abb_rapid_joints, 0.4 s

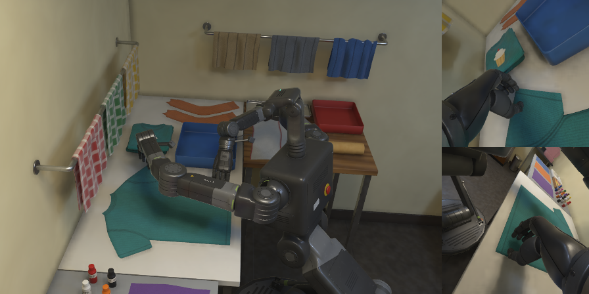R joints 98 41 -90 118 114 -61 -44, 353 -46 31, -1 0 -100, -39 92 0, 29, tips 16 28 123, 21 70 125, 4 72 125, -12 73 122, -27 76 109. L joints 101 15 -96 53 104 -50 -23, 693 37 32, 7 4 -100, -57 82 0, 29, tips 16 -27 123, 21 -70 125, 4 -72 125, -12 -73 122, -27 -75 110. Torso joints 184. Base. Camera -408 1339 1246, 42 -72 -55, -85 -52 4
T_ROB_R: MoveAbsJ [98.3,41.5,-90.4,117.6,113.6,-60.7,-43.7], vmax, fine, tool0;
T_ROB_R: g_MoveTo 28.6;
T_ROB_R: Set_thumb [15.7,27.5,122.9];
T_ROB_R: Set_index [21.1,70.0,124.8];
T_ROB_R: Set_middle [4.1,72.3,124.7];
T_ROB_R: Set_ring [-12.4,73.1,121.7];
T_ROB_R: Set_little [-27.4,75.6,109.5];
T_ROB_L: MoveAbsJ [101.4,15.4,-96.3,53.0,104.1,-49.9,-22.7], vmax, fine, tool0;
T_ROB_L: g_MoveTo 29.1;
T_ROB_L: Set_thumb [15.8,-27.0,123.3];
T_ROB_L: Set_index [21.1,-70.0,124.8];
T_ROB_L: Set_middle [4.2,-72.1,124.7];
T_ROB_L: Set_ring [-12.4,-72.9,121.6];
T_ROB_L: Set_little [-27.4,-75.3,109.5];
Set_torso [183.8];
Set_base [0.0,0.0,0.0];

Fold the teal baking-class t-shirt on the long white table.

T_ROB_R: MoveAbsJ [97.5,41.5,-92.4,118.1,112.1,-58.8,-44.1], vmax, fine, tool0;
T_ROB_R: g_MoveTo 36.4;
T_ROB_R: Set_thumb [14.9,21.0,124.6];
T_ROB_R: Set_index [21.1,72.3,125.7];
T_ROB_R: Set_middle [4.1,72.8,125.6];
T_ROB_R: Set_ring [-12.4,72.9,121.7];
T_ROB_R: Set_little [-27.3,75.8,109.5];
T_ROB_L: MoveAbsJ [99.9,15.6,-96.5,53.4,103.4,-48.6,-22.5], vmax, fine, tool0;
T_ROB_L: g_MoveTo 36.2;
T_ROB_L: Set_thumb [14.8,-21.3,124.7];
T_ROB_L: Set_index [21.1,-72.4,125.7];
T_ROB_L: Set_middle [4.2,-72.7,125.6];
T_ROB_L: Set_ring [-12.4,-72.8,121.7];
T_ROB_L: Set_little [-27.4,-75.5,109.5];
Set_base [-0.2,-0.1,0.0];
